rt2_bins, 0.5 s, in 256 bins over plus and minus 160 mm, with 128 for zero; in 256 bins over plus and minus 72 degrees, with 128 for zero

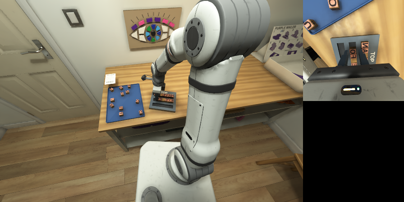R 455 130 60, 1 0 -100, 99 -13 1, 32. Camera -3 152 620, 59 2 -80, 3 -100 0

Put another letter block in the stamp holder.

0 169 202 142 128 128 139 181
